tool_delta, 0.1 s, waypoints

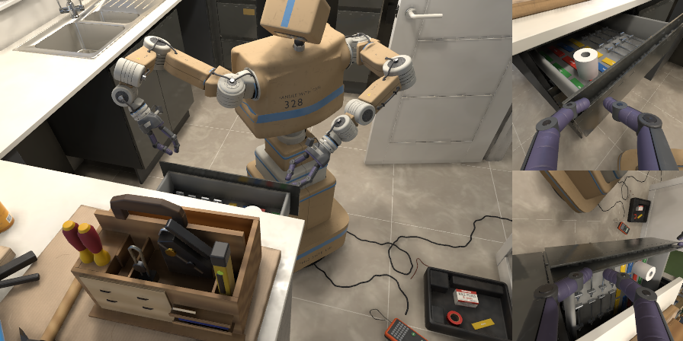R -321 814 947, 49 85 -19, 82 -52 -24, 14, tips 0 -15 146, 0 15 147. L 80 866 839, -73 54 -42, -50 0 87, 18, tips 0 16 146, 0 -19 148. Camera 1738, -3 70 72, 100 4 0

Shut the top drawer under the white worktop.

R501500499499500500501t500500500i500500500 L513477521507504496497t500501500i500502499
